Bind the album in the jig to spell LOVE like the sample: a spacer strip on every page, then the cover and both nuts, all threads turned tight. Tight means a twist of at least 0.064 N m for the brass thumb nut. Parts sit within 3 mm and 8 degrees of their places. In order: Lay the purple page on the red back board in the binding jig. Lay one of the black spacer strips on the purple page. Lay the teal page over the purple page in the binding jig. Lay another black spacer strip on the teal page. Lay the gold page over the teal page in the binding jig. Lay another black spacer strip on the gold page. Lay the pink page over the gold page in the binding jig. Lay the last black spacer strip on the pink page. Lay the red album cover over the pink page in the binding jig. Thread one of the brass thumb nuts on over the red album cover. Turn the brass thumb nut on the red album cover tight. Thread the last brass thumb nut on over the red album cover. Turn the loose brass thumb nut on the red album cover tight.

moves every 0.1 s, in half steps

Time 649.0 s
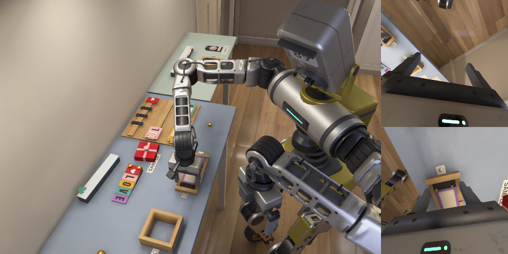C543 R485730421500600500405500531070e488656490 L530675354500600500539500408110e584633307

R498464559
R498484589
R498490603
R498492606
R499494604
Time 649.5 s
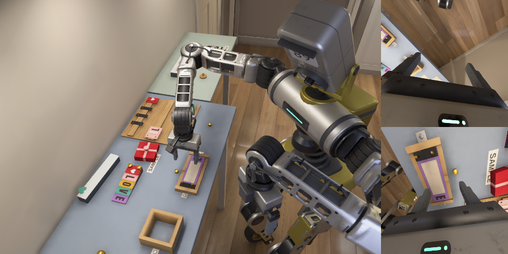C543 R484724444500600500405500531070e496653513 L530675354500600500539500408110e584633307

R499498604
R498500606
R498502606
R499504604
R499508604
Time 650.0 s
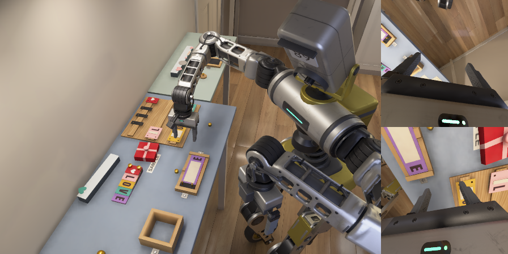C543 R483724473500600500405500531070e515655536 L530675354500600500539500408110e584633307

R498510606
R498512606
R498514603500498500500
R497514600
R498518596e554508518
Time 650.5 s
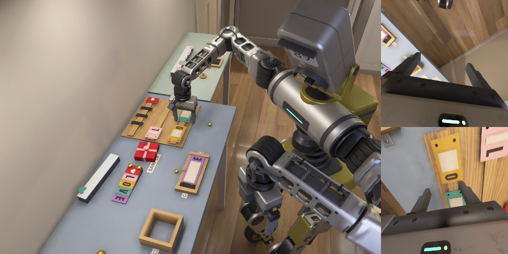C543 R482728502500600499405500530070e536656548 L530675354500600500539500408110e584633307

R497518580e542510511
R498514559e526508505
R499510534
hold
R500502503
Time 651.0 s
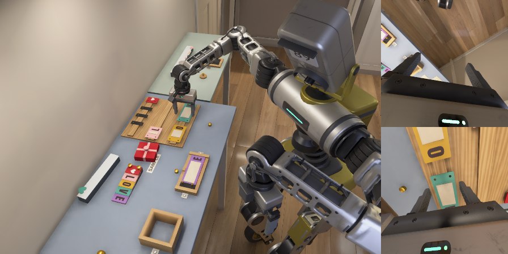C543 R482731516500600499405500530070e543658550 L530675354500600500539500408110e584633307

hold
hold
R501512498
R500522497
R498522499
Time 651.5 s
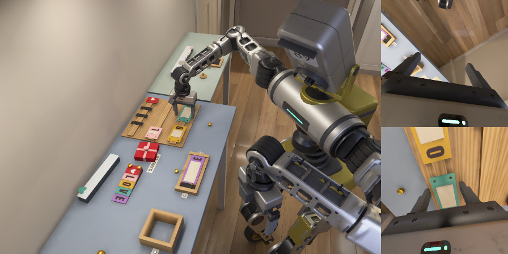C543 R482734516500600500405500530070e542658550 L530675354500600500539500408110e584633307

R500514500
R500506500
R500502500
hold
hold
R500500500501500498484
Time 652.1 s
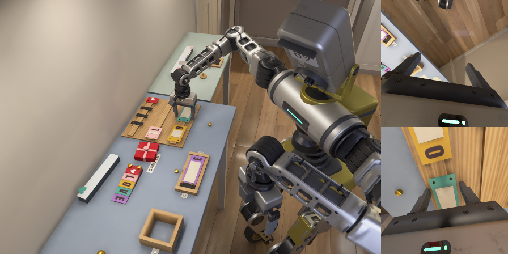C543 R482736516500600500405500530070e541658550 L530675354500600500539500408110e584633307

hold
hold
hold
R500498500500500500496
R500484500
R500468493
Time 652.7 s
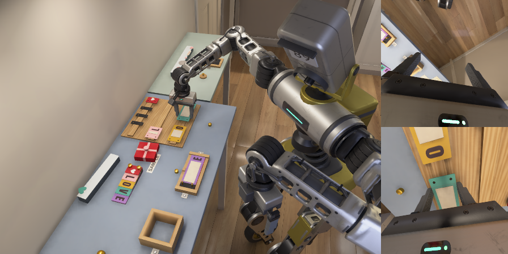C543 R482733516500600500405500530057e541658550 L530675354500600500539500408110e584633307

R501464458
R503470422
R501478401
R503482395
R504486391
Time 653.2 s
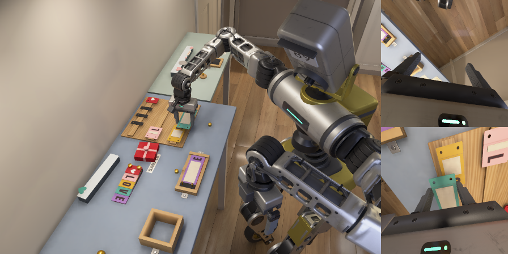C543 R483726492500600500405500530057e531656546 L530675354500600500539500408110e584633307

R504488391
R503490392e422488451 Le500500500
R503490392499502502500e418484439
R504494391
R504498391
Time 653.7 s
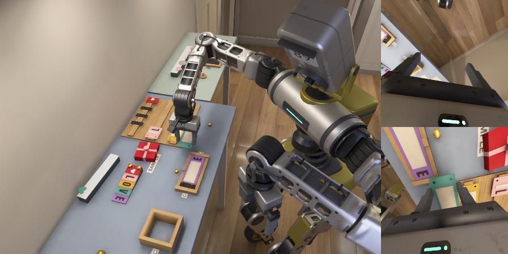C543 R484724465500600501405500531057e509653531 L530675354500600500539500408110e584633307

R503502392
R504504391
R504508391
R502510394e451502401
R503510410e466502409
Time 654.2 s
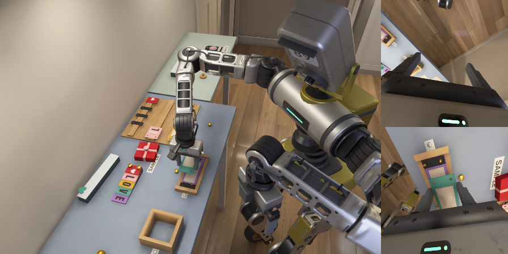C543 R486726432500600500405500531057e492654504 L530675354500600500539500408110e584632307

R504510428e477502430
R502514461
R498514489
R500512500
hold
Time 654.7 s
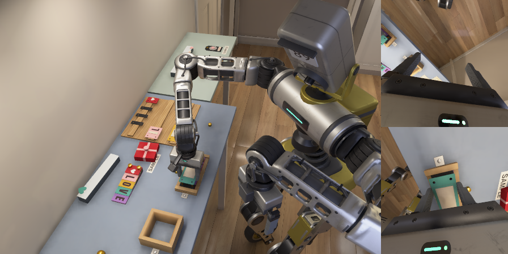C543 R486729425500600500405500531057e489655495 L530675354500600500539500408110e584633307

hold
hold
R500502503
R500506503500498500500
R499510502
R498512499
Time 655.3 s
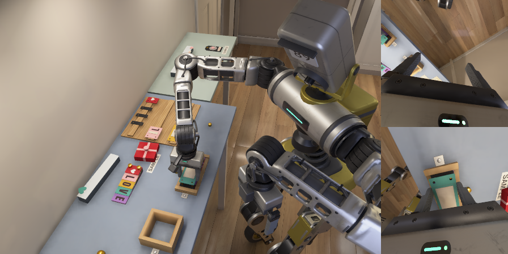C543 R486730425500600500405500530057e489656495 L530675354500600500539500408110e584633307

R500520500
R500528500
R500522500
R500510500
hold
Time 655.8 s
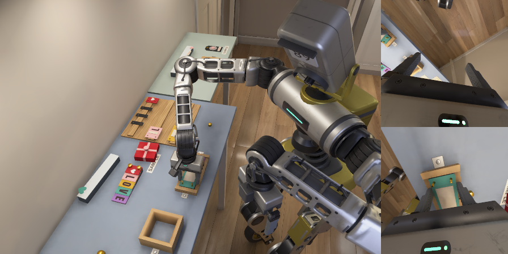C543 R486735425500600500405500530057e489658494 L530675354500600500539500408110e584633307

hold
hold
R500500500500500500513
hold
hold
hold
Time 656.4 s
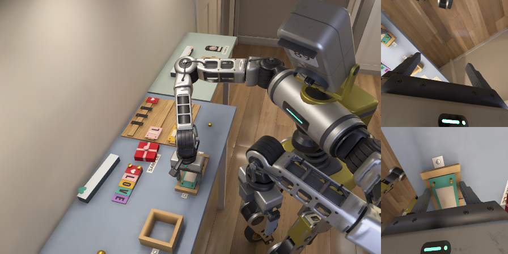C543 R486735425500600500405500530070e489658494 L530675354500600500539500408110e584633307

R500482500
R500450500
R488442516
R468464549
R452480571
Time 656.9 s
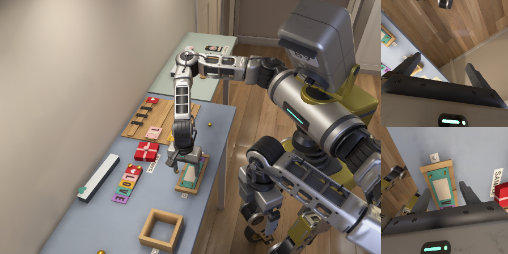C543 R483726430500600500405500530070e490654500 L530675354500600500539500408110e584633307

R446484579
R443482582
R445484584e528490553
R445490584e528490549
R442496584
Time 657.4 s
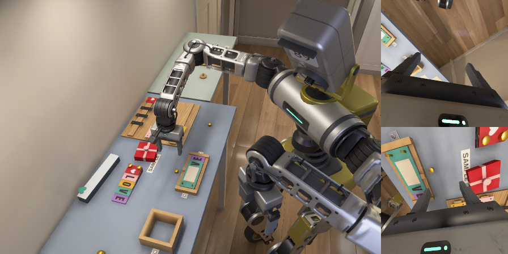C543 R469722450500600500405500530070e498652516 L530675354500600500539500408110e584633307

R442502584
R442508584
R445514584501498498500
R445514584
R443514582
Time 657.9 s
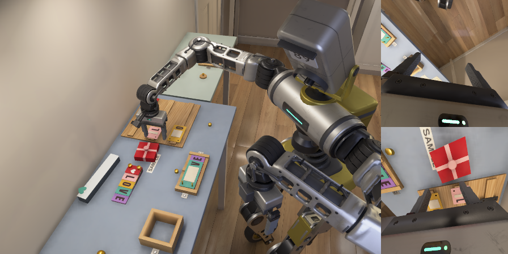C543 R451724476501600500404501529070e503654523 L530675354500600500539500408110e584633307

R442514584
R443514582e498502496
R443514582e491502488
R444516581
R448518576
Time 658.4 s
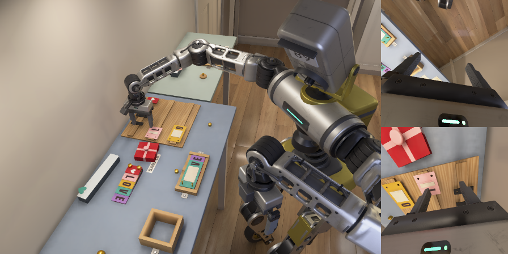C543 R435728499501600500404501529070e501656521 L530675354500600500539500408110e584633307

R456516565
R468514546500498503500
R480510527
R492504511502500501500
hold
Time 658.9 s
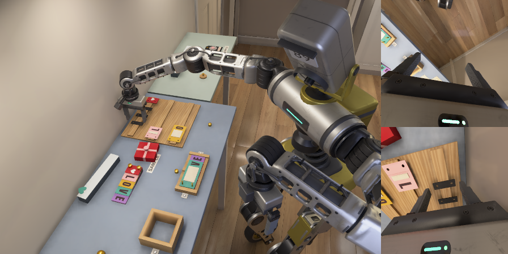C543 R427731510500600500404500529070e497660515 L530675354500600500539500408110e584633307

hold
R500510500500502500500
R502522501500504500500
R500522500
R500516500
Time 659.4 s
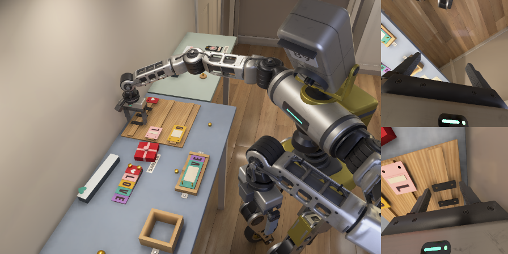C543 R427735510500600500405500531070e497661514 L530675354500600500539500408110e584633307

hold
R500502500
hold
hold
R500500500500500500484
hold
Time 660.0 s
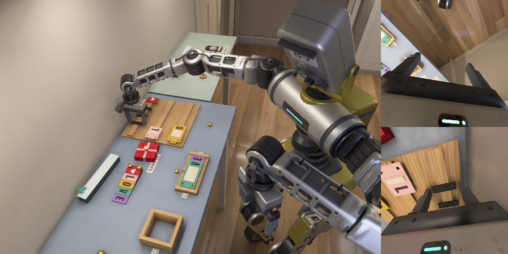C543 R427736510500600500405500530057e497662514 L530675354500600500539500408110e584633307

hold
hold
R500492500
R500474500500500500495
R510466483
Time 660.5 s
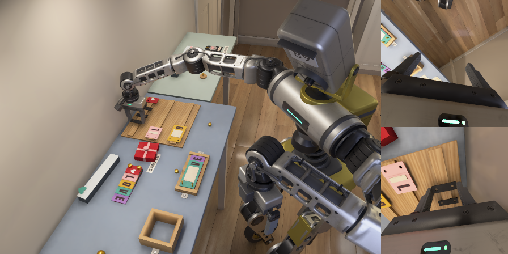C543 R427732510500600500405500531058e497661515 L530675354500600500539500408110e584633307

R530468453
R544474431
R550478420
R552482417
R554482415e506484509 Le500500500
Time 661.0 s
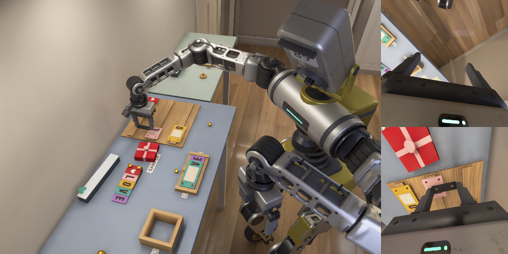C543 R440725490500600501405500530058e502656523 L530675354500600500539500408110e584633307

R554482415e502482501
R554482415
R554486415
R552490414
R552494414
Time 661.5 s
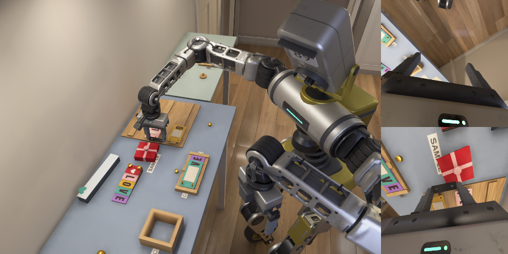C543 R455721466500600500405500530058e501653521 L530675354500600500539500408110e584633307

R554498415
R554502415
R554504415
R554508415e472494447
R552512414
